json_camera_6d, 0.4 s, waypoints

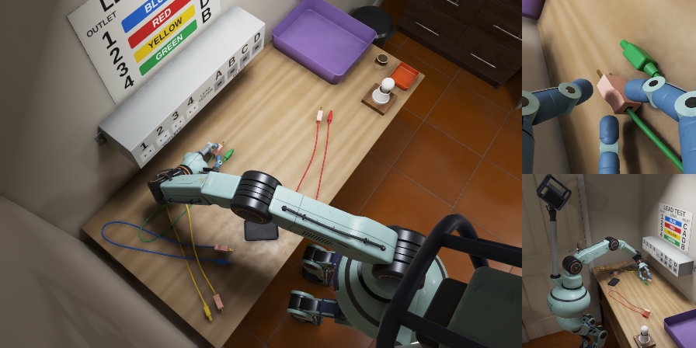R -161 -74 1281, 48 -47 74, -32 70 64, 32, tips 0 -24 147, 20 12 146, -21 12 146. Base. Camera 1978, 4 -39 -92
{"arm": {"position": [-0.161, -0.074, 1.281], "rotation": [0.818, 0.544, -0.188, -0.316, 0.697, 0.644], "gripper": 0.032, "thumb": [0.000, -0.024, 0.147], "index": [0.020, 0.012, 0.146], "middle": [-0.021, 0.012, 0.146]}, "base": [0.000, 0.000, 0.000]}

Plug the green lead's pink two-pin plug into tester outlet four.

{"arm": {"position": [-0.153, -0.081, 1.299], "rotation": [0.818, 0.545, -0.186, -0.324, 0.702, 0.634], "gripper": 0.032, "thumb": [0.000, -0.024, 0.147], "index": [0.020, 0.012, 0.146], "middle": [-0.021, 0.012, 0.146]}, "base": [0.000, 0.000, 0.000]}
